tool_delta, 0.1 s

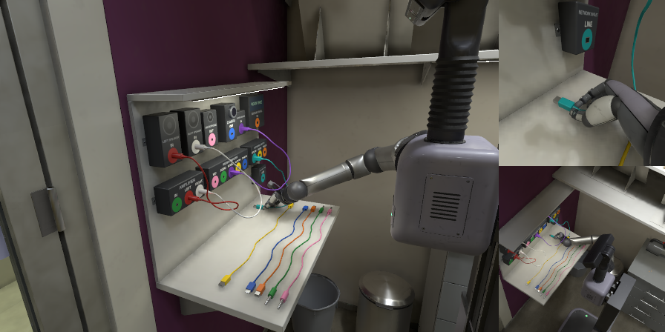R 46 524 1119, -69 71 15, 21 0 98, 0, tips 14 31 103, 14 48 104, 5 36 60, -8 34 53. Base. Camera 534, -1 30 96, 100 4 0

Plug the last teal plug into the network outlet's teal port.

R506500494t499501500i500499500m500500497r500500498 B500500500
